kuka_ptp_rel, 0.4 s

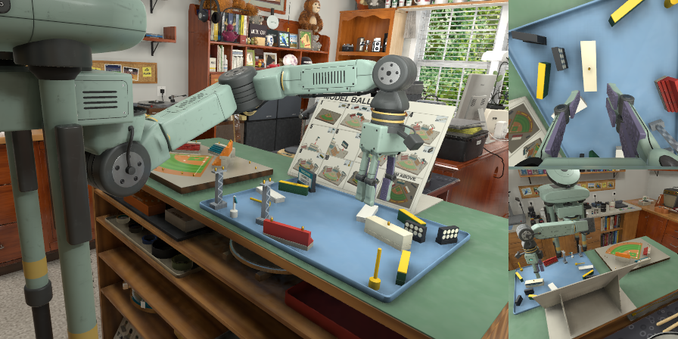R joints -8 112 84 86 68 98 25, 647 -332 95, -1 1 -100, -96 27 1, 44. Torso joints 607. Base. Camera -66 -699 349, 67 69 -27, 73 -68 5

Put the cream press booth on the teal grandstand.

PTP_REL {A1 4.73, A2 -1.34, A3 2.63, A4 -2.94, A5 1.35, A6 -1.44, A7 -2.42}
